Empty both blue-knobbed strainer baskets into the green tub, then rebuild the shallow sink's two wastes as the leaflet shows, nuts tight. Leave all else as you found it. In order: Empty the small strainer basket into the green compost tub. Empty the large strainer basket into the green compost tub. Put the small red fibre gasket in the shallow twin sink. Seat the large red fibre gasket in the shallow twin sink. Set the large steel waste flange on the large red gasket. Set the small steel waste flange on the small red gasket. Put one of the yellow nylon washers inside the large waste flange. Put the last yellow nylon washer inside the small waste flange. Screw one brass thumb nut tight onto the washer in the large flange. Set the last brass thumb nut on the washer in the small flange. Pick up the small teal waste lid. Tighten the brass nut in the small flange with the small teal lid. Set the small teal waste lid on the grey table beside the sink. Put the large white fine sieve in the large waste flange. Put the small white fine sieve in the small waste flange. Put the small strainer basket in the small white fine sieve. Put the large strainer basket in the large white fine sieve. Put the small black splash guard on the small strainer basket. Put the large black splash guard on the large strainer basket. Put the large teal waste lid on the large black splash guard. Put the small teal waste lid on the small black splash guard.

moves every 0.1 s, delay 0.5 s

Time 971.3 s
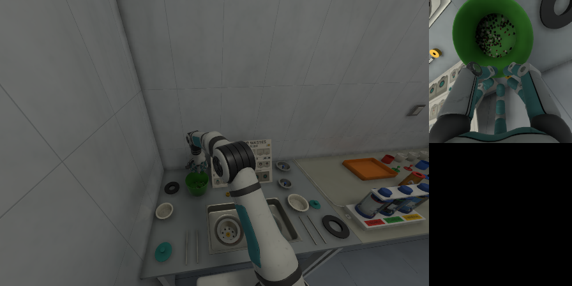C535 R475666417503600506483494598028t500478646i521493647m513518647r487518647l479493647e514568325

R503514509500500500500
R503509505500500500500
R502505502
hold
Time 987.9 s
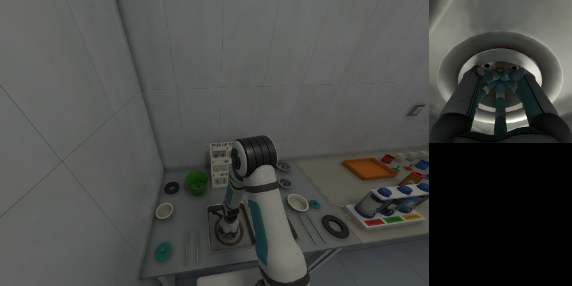C535 R520722346500600501600500497008t500487644i510497644m510511646r495507643l485496646e526560323

hold
R500499500500502501500t500499500i501500500m496497498r499500501l500501500
Rt500501499i498501498m494495496r500498499l503501498
Rr500498499
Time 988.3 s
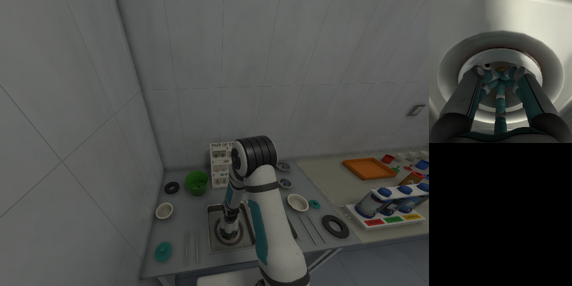C535 R520723346500600500571500430011t500486645i511496644m511511647r494509644l488496645e526561323

Ri498501499l503501498
Rt500501500
R500498500m495496496l502501499
R500496499t500498501i503499501m497499498r497502501l498500501
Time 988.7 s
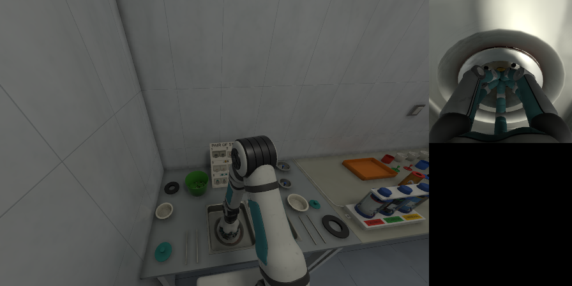C535 R520723346500600500557500418010t500486645i510497644m510511646r495509644l489496644e526561323

R500495499501491500500t500499502i502499503m499501500r497502503l498500503
R500496500501474500500t500498501i503499502m499500500r497502502l497499501
R500498500500460500500t500502499i497501499m497496498r501497499l503501498
R501499500500452500500t500501501i500500501m499499501r500500501l501500501
R501499500500449500500t500500501i499500500m499500500r501500500l501500500
